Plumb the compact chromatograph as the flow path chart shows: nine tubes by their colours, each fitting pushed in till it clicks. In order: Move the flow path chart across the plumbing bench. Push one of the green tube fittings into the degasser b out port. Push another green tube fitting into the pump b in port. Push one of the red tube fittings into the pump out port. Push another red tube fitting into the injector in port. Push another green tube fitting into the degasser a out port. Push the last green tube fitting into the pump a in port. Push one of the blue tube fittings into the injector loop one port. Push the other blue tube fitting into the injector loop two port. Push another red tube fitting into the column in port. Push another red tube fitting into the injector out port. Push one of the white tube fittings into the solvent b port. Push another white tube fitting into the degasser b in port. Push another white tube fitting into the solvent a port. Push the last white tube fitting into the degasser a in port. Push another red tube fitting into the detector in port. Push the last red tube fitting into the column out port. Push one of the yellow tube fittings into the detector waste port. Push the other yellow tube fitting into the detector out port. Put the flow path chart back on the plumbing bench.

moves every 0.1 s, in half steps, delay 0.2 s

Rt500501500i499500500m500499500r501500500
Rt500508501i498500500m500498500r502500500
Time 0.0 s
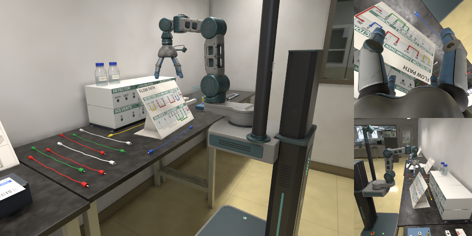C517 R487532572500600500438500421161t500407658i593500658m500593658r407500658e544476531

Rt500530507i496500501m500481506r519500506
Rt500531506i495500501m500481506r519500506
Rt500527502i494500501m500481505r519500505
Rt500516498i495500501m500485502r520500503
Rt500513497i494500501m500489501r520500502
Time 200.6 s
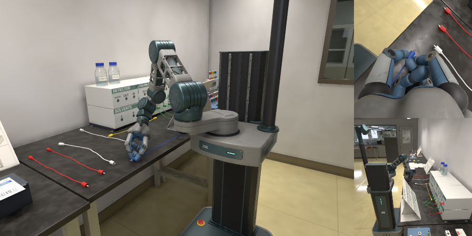C517 R450611472482571432418527551000t500474660i505500651m500488639r523500598e483501502

R498492501503502501500
R501468502502504499500
R509442504503510498500
R514426513510518497500
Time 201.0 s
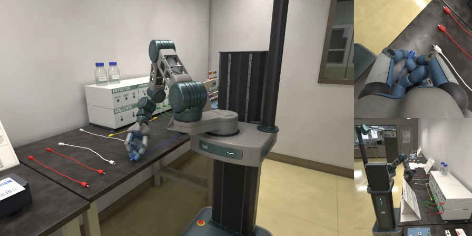C517 R449609472481572433419527552000t500474660i505500651m500488639r523500598e485499500

R519422517515524494500
R521424520518528492500
R521426525517530490500
R523428524516530488500
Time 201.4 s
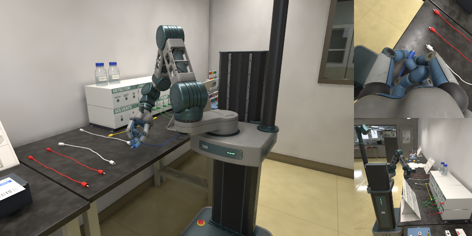C517 R453593476473579445430523567000t500474660i505500651m500488639r523500598e496484485

R520428523518530487500
R520428523517530486500
R522428522514530485500
R520428523514530485500
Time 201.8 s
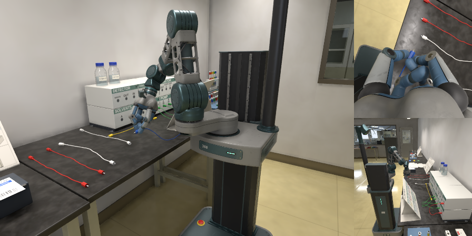C517 R457578482470588462449518584000t500474660i505500651m500488639r523500598e507476463

R518426524514530483500
R518426524514530483500
R511426528512530484500
R504426532508532486500
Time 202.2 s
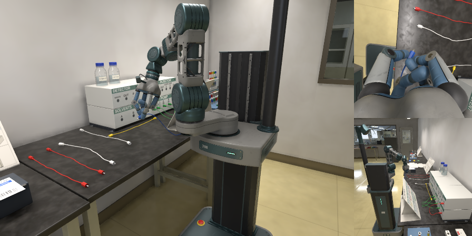C517 R461562487473594479471513595000t500474660i506500651m500488639r523500598e513476447

R490428540505534488500
R478432547502536495500
R463436553498536501500
R449444556498534508500
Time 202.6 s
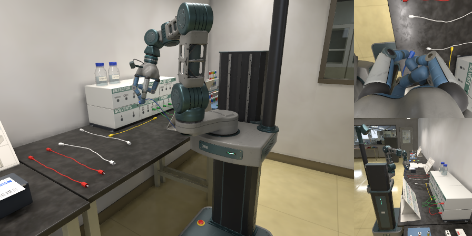C517 R460547495477597490496510599000t500474660i506500651m500488639r523500598e514476447

R438454558496532514500
R430462555496530521500
R427468555495528524500
R427470555496528525500
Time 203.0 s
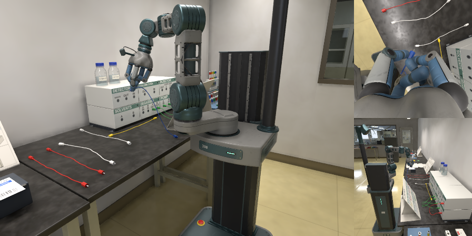C517 R448537506467594494518512598000t500474660i506500651m500488639r523500598e509476458

R426468556499528526500
R425468554501526527500
R425468554503526526500
R423470555503528526500
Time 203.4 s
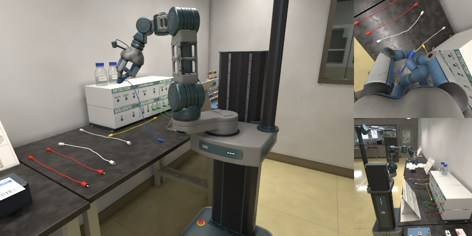C517 R432530517451587501534519592000t500474660i506500651m500488639r523500598e505476465

R424470552505528525500
R426470548507526524500
R435472543507522521500
R447478537505518518500
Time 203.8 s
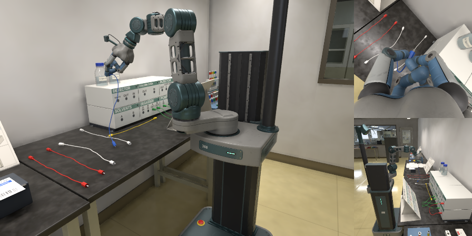C517 R416524528439578513548524584000t500474660i506500651m500488639r523500598e502477469

R465488524504514511500
R484494512
hold
hold
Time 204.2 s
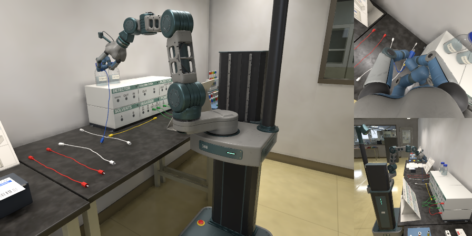C517 R408520533434572521554526580000t500474660i506500651m500488639r523500598e500477470

hold
hold
B498500500
B491500500
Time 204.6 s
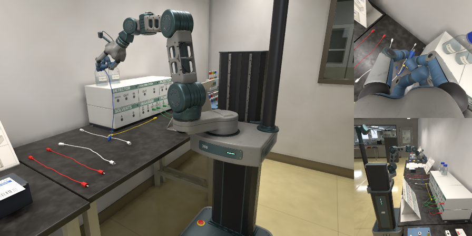C517 R408520533434572522554526580000t500474660i506500651m500488639r523500598e500477470

B480500501
B469500502
B459500503
B450500504
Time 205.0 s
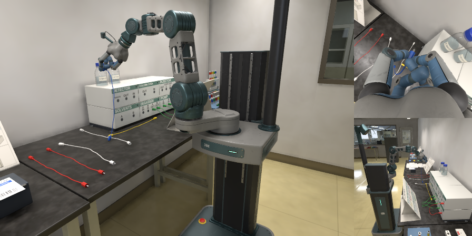C517 R411520538434572522554525580000t500474660i506500651m500488639r523500598e503477473

B443500504
B438500504
B436500504
B436499505
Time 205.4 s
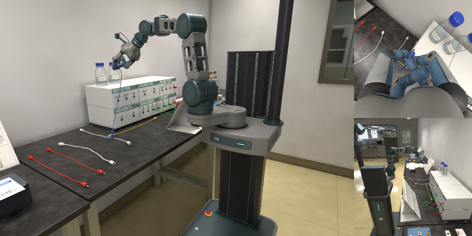C517 R426520558434572521553526581000t500474660i506500651m500488639r523500598e519477496

B438499505
B443500502
B450500500
B458500502
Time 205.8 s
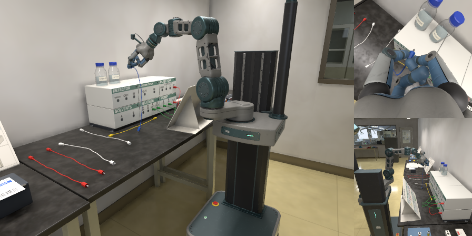C517 R441520579433572520552526581000t500474660i506500651m500488639r523500598e534477517

B468500503
B479500501
B491500500
hold
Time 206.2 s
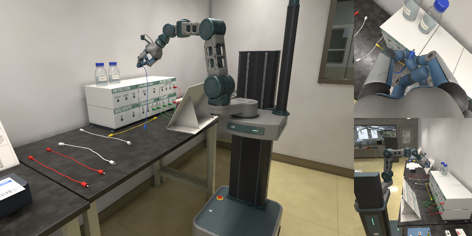C517 R449520590433572519552526582000t500474660i506500651m500488639r523500598e543477529

hold
B500500500
R502500504
R510506519
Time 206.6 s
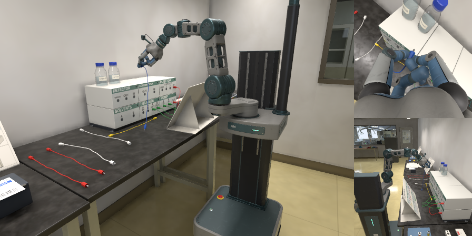C517 R449520591433572520552526582000t500474660i506500651m500488639r523500598e543477530

R520514542
R533524566500502500500
R544532581
R559540582
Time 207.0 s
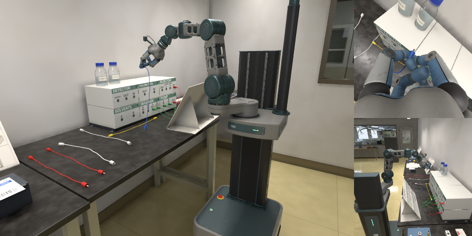C517 R453523599434572520552525581000t500474660i506500651m500488639r523500598e542477534

R570544578
R581548564498502501500
R587550554
R591550545
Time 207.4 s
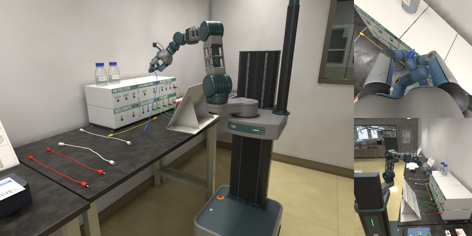C517 R466532615433572520553526581000t500475660i506500651m500488639r523500598e543478542

R594552541
R594552541
R589552544
R577554552499502498500
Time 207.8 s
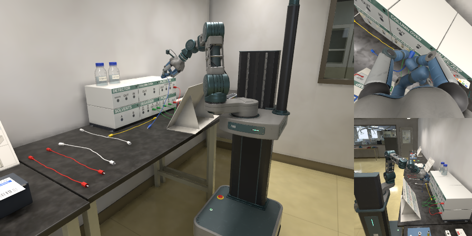C517 R486543624433571521553526581000t500475660i506500651m500488639r523500598e547479549

R563556560
R544554567
R528550576
R510546576
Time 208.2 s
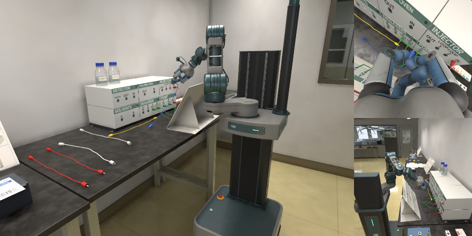C517 R499554637434572521554526580000t500475660i506500651m500488639r523500598e551482563

R496542574
R480536565
R466528556
R461520545
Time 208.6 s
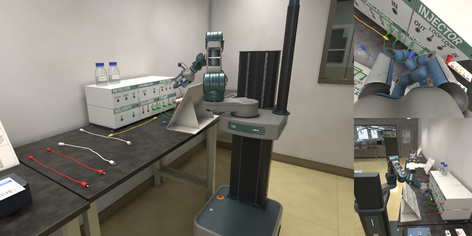C517 R499563652434572520553526580000t500475660i506500651m500488639r523500598e551489579

R461516538503504501500
R474508523
hold
R500498500500500500500
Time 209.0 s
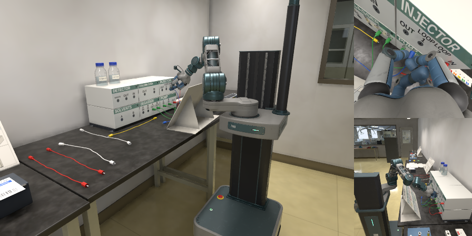C517 R491567660434572521554526580000t500475660i506500651m500488639r523500598e548493586

hold
hold
hold
hold
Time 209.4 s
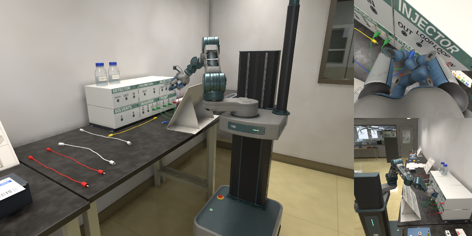C517 R491567660434572521554526580000t500475660i506500651m500488639r523500598e548493586

R495500503500506500500
R489498508499512498500
R485498510499514498500
R485498510501510497500
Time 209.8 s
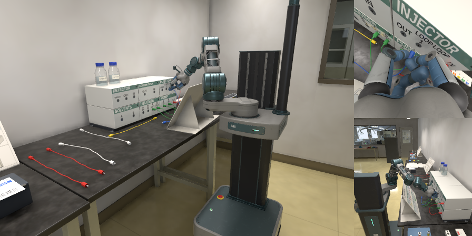C517 R490567661435572524558526577000t500475660i506500651m500488639r523500598e547493585

R489500508502506499500
R490498507
R491498509
R491498509
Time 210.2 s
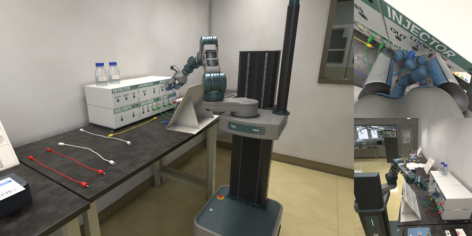C517 R488567663437573527562525574000t500474660i505500651m500488639r523500598e545493584

hold
R496498505
hold
hold
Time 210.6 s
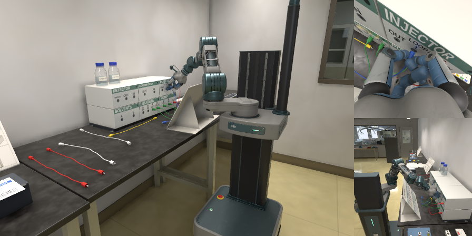C517 R487567663437573527561525575000t500474659i505500651m500488639r523500598e545493585

R492498506
R491498509
R489498510
R488496511
R488496511
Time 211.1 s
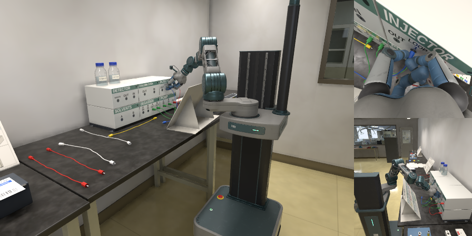C517 R487567664437573527561525575000t500474659i505500651m500488639r523500598e544493586

R488498511
R488498511501502502500
hold
hold
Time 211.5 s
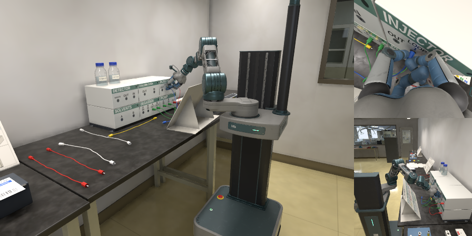C517 R486567664437573526561526575000t500474659i505500651m500487639r523500598e544494586

hold
R499498503
R503498496500500500500
hold
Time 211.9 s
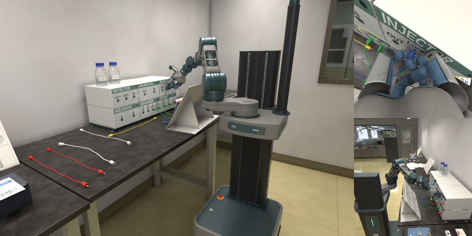C517 R486567664437573526561526575000t500474659i505500651m500488639r523500598e544494586

hold
Rt500490499i489500493
Rt500488497i485500489
R504500498t500490496
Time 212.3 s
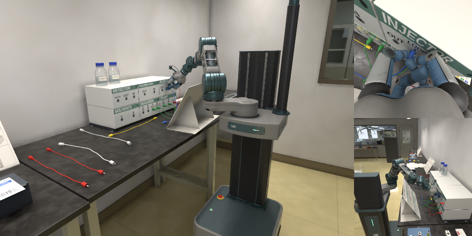C517 R486567664437573526561526575000t500473659i505500651m500488639r523500598e544493586

Rt500485498
Rt500491500
Rt500496502
Rt500502501
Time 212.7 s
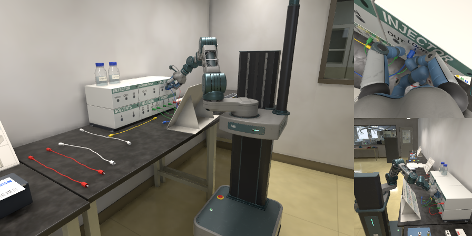C517 R486567664437573526561526575012t500456656i505500651m500488639r523500598e544493586

Rt500503501
hold
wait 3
R510486493
R521470484
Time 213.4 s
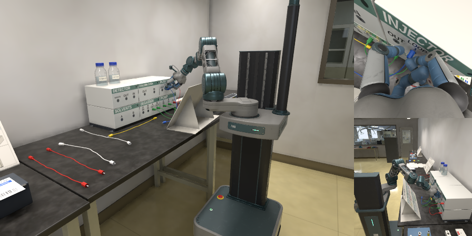C517 R486567664437573526561526575010t500459657i505500651m500488639r523500598e544493586

R537456472
R547452460
R551454451
R551460446
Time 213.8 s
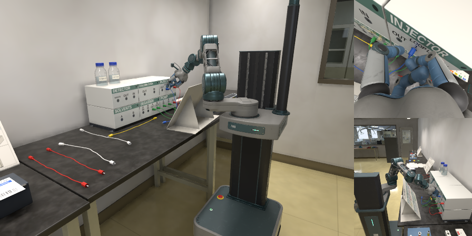C517 R492560660437573526561526575010t500459657i505500651m500487639r523500598e547488579

R544468454500500500500
R532478465
R517488480
hold
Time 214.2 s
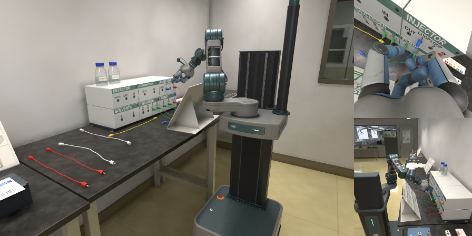C517 R501553651437573527562525575010t500459657i505500651m500487639r523500598e550484571

hold
R500500500
hold
R500500500
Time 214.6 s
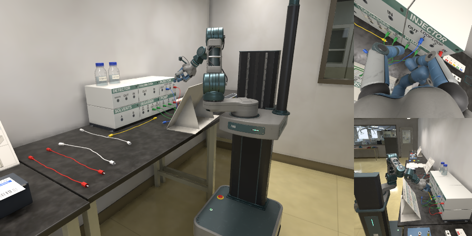C517 R503552648437573527561526575010t500459657i505500651m500487639r523500598e551483568

R496506500499496498500
R486514498499490498500
R476522497501486497500
R465532494501480497500
R456540489500474496500
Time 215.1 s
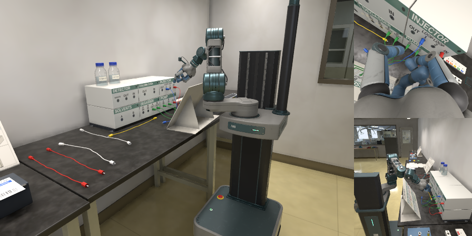C517 R501553648437574523558525577010t500459657i505500651m500487639r523500598e550484571

R452550487498468496500e489510553
R450556481498462496500e488508558
R449560477500458496500e484516560
R447562467500454496500e480524565
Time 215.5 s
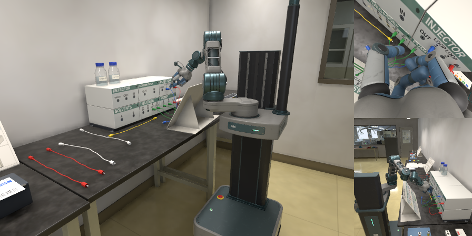C517 R492563645435576510542524587010t500459657i505500651m500487639r523500598e548487581

R450564461499452498500e482520566
R456566455497450499500e482522566
R464564449498450501500e482524564
R469562442498450501500e480526560
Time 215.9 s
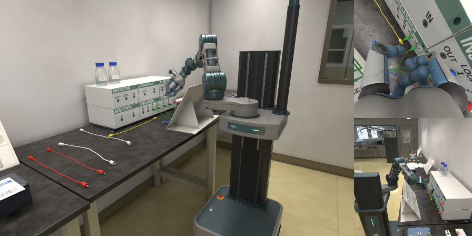C517 R481576637438577488511524597010t500459657i505500651m500487639r523500598e543491594

R480558440497450504500e482528557
R489554440497452504500e484526551
R497550438497454504500e486524546
R502544438496458505500e486522539
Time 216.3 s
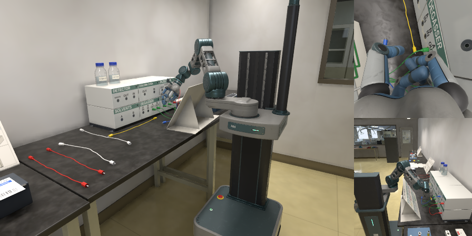C517 R476589624446576465475525594010t500459657i505500651m500487639r523500598e539497606

R507538444496462505500e487522532
R510532450496468505500e491520525
R512526458497474504500e492516520
R512518467497478504500e494512514
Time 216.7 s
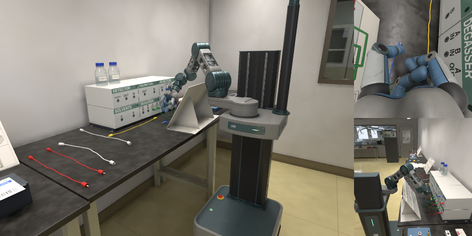C517 R477598612456574449448526581010t500459657i505500651m500487639r523500598e536502613

R508512476497484504500e496510509
R504508487498492501500e498506505
hold
R502500499500500500500
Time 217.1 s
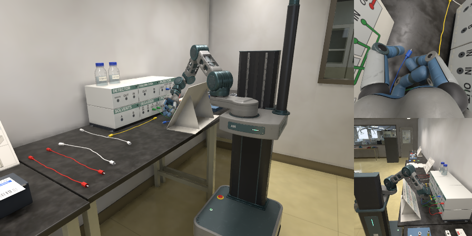C517 R479602605462572442437526573010t500459657i505500651m500487639r523500598e535504615

hold
hold
hold
R493516495500502500500
R488534490500506500500
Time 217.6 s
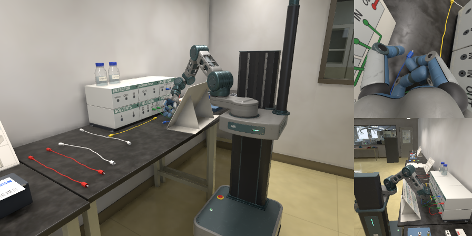C517 R480602604462572441436526573010t500459657i505500651m500487639r523500598e535504615

R488538490
R493532495
R498526496
R499520498
